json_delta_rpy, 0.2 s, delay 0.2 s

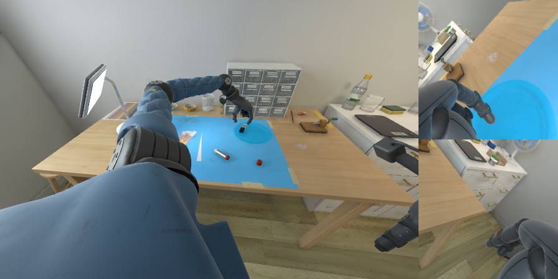R 496 63 205, 0 0 -100, 100 0 0, 96, tips 17 -13 122, 29 106 124, 6 107 125, -13 41 67. L 517 636 91, 8 10 -99, -89 46 -3, 32, tips 17 -13 124, 26 -78 125, 6 -44 75, -13 -40 67. Camera 152 84 473, 24 74 -62, 95 -31 0

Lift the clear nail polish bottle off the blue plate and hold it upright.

{"left": {"position": {"x": 11.4, "y": 9.7, "z": -11.3}, "rotation": {"roll": 0.5, "pitch": -0.4, "yaw": -1.3}, "grip": 0.31, "thumb": {"thumb_x": 0.0, "thumb_y": -1.1, "thumb_z": -0.4}, "index": {"index_x": -0.2, "index_y": -2.3, "index_z": -0.1}, "ring": {"ring_x": 0.0, "ring_y": 0.0, "ring_z": 1.7}}}
